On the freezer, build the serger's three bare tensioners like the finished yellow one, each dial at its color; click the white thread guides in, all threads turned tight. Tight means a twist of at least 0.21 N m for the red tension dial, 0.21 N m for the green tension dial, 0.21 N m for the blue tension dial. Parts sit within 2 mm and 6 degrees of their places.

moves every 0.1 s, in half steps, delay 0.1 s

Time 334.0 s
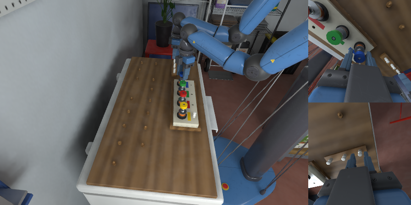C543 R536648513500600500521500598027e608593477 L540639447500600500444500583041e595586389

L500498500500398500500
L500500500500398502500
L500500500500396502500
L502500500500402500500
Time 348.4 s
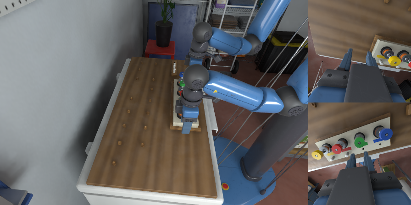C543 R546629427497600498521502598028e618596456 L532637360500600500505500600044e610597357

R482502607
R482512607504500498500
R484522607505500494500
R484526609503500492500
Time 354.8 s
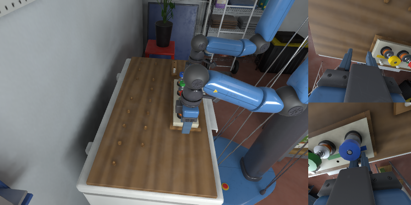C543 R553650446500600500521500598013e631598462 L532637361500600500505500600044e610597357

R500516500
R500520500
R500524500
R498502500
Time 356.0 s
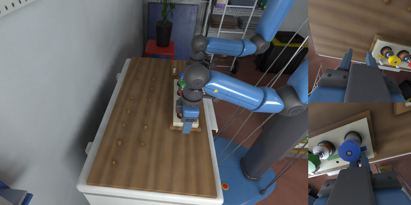C543 R553651446500600500521500598013e631598462 L533636360500600500505500600044e610597357

hold
hold
hold
hold
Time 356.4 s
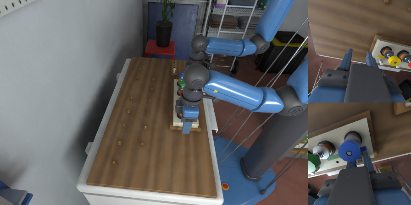C543 R553651446500600500521500598025e631598462 L532637360500600500505500600044e610597357

hold
R500470500
R500440500
R495420508498498504500
R488412521497498508500
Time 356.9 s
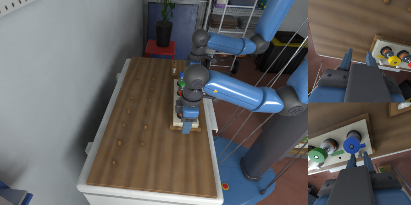C543 R553640446499600499520501598025e630598462 L532637360500600500505500600044e610597357

R476424544499496512500
R466448563501494510503
R461484579502494502500
R458514586503494492500
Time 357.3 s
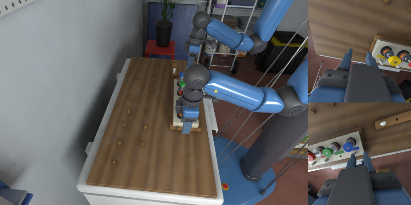C543 R547628457492600499517503599025e627598463 L533636360500600500505500600044e610597357

R458540586503492488500
R458554584503492488500
R463562577503492494500
R468562565500494498500
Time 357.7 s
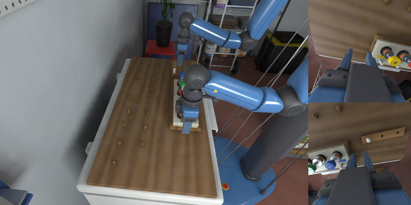C543 R538637475500600500511500599025e616596466 L532637360500600500505500600044e610597357

R480550542500496500500
R490536521
R497520508
hold
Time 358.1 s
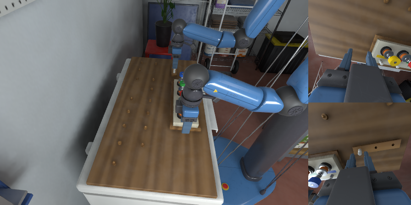C543 R534647483501600499509501600028e612595468 L532637361500600500505500600044e610597357

hold
hold
R500508500
R500518500
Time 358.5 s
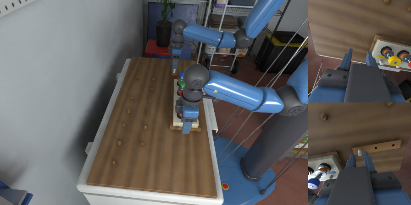C543 R534647483500600500509500600028e612595468 L532637360500600500505500600044e610597357

R502526500
R502530498
R500528498
R500522500
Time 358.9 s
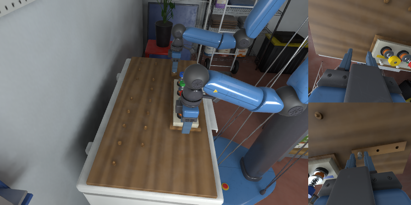C543 R534654483500600500509500600028e612595468 L532637360500600500505500600044e610597357

R500514500
R500506500
R500502500
hold
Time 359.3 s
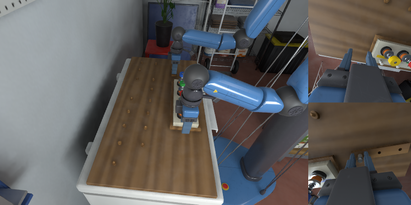C543 R534656483500600500509500600028e612595468 L532637360500600500505500600044e610597357

R500500500500500500472
hold
hold
hold
hold
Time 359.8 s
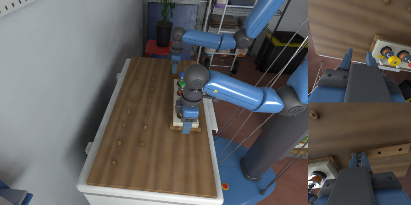C543 R534656483500600500509500600013e612595468 L532637360500600500505500600044e610597357

hold
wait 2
R502478500
R502456500
R502438498
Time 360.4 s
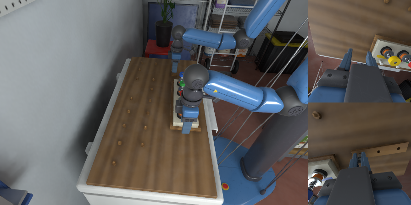C543 R534653483500600500509500600013e612595468 L532637360500600500505500600044e610597357

R503424492
R509418473
R515422449500500500500
R521438424500500504500
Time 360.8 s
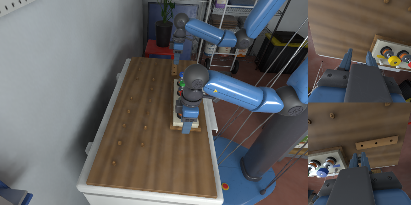C543 R535637479500600500509500600013e612595468 L532637361500600500505500600044e610597357

R527454406499500508500
R530468398499500510500
R532480394497500510500
R534500395498500502500
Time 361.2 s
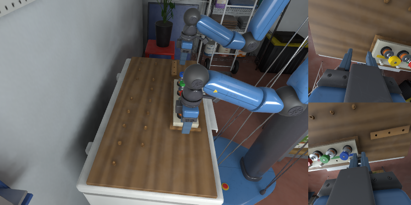C543 R541627459493600500509500600013e618597463 L532637360500600500505500600044e610597357

R534518397499500492500
R534534399499500488500
R531546402499500490500
R525568420499500494500
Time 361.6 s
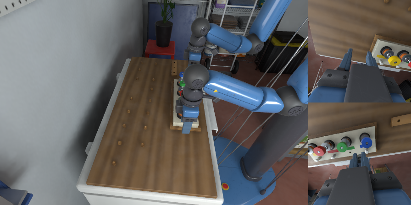C543 R548632437498600500509500600013e622597460 L532637361500600500505500600044e610597357

R519580444
R513566471
R505544488500500500500
R500522498
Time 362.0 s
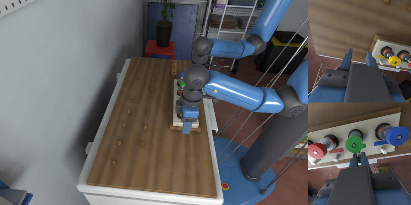C543 R552646426500600500509500600013e624597458 L532637360500600500505500600044e610597357

R500506500
hold
hold
R500500500
R500502500
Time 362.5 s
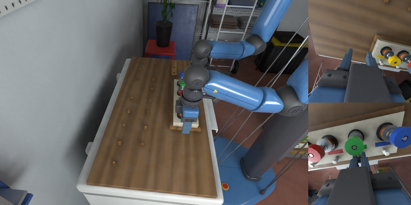C543 R552647426500600500509500600013e624597458 L532637360500600500505500600044e610597357

R500506500
R500508500
R500510500
R500512500
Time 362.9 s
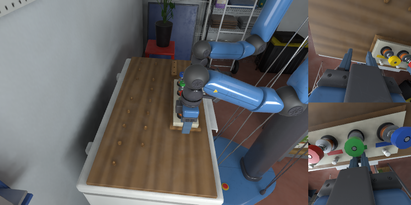C543 R551649426500600500509500600013e624597458 L532637360500600500505500600044e610597357

R500510500
R500510500
R500510500
R500514500
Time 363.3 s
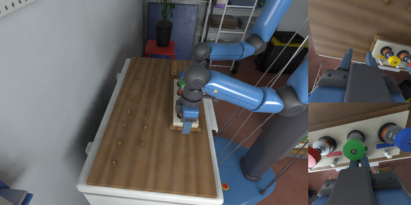C543 R551651426500600500509500600013e624597458 L533636361500600500505500600044e610597357

R500518500
R500522500
R500526500
R498500500
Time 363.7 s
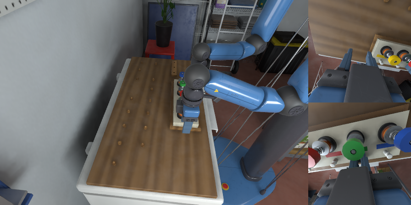C543 R551651426500600500509500600013e624597458 L533636361500600500505500600044e610597357

hold
hold
hold
hold
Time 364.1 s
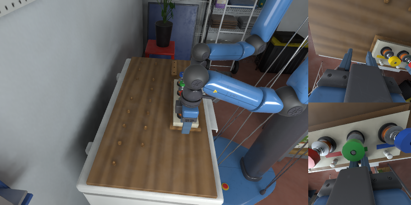C543 R551651426500600500509500600013e624598458 L532637360500600500505500600044e610597357

hold
R500498498500500498512
hold
hold
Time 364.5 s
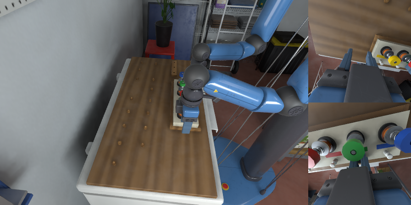C543 R551651426500600500509500600013e624598458 L532636360500600500505500600044e610597357

hold
hold
hold
hold
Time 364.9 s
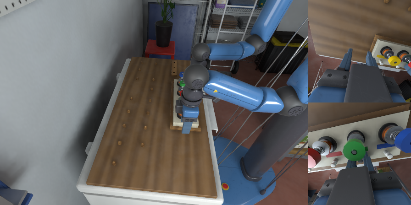C543 R551651426500600500509500600025e624597458 L532637360500600500505500600044e610597357

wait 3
R502500502
hold
hold
R502470500
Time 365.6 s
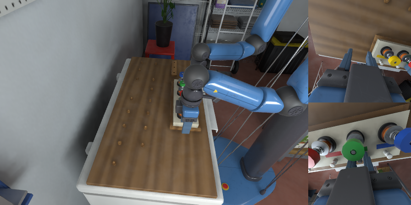C543 R552651426501600500509500600025e624597458 L532637360500600500505500600044e610597357

R502442502
R505434511500500502500
R512438523500500504500
R524446548501500508500
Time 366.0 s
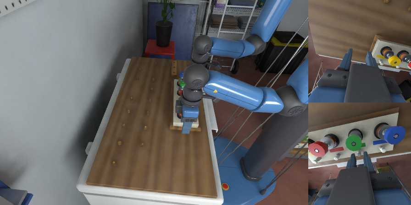C543 R552641427500600500509500600025e624597458 L532637360500600500505500600044e610597357

R533458573501500512535
R542470590501500514500
R545480597503500516500
R545488599503498516500
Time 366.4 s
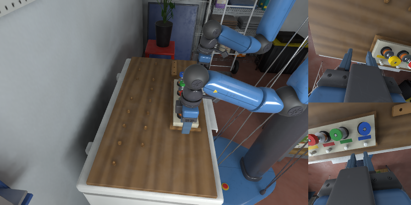C543 R560631444490599500509501600033e641598465 L532637360500600500505500600044e610597357

R543492594503498516500
R540496586503500514500
R534500571503500512500
R520502548503500508500
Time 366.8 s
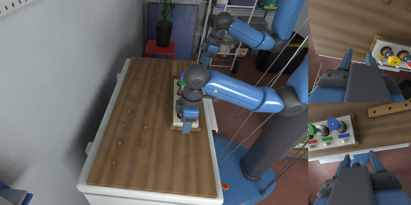C543 R569629464478598501508501600060e659595463 L533636361500600500505500600044e610597357

R510502525
R503502510
hold
hold
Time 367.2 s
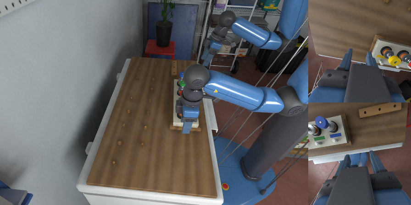C543 R571629469476597502508500600060e662595461 L533636360500600500505500600044e610597357

hold
hold
hold
hold
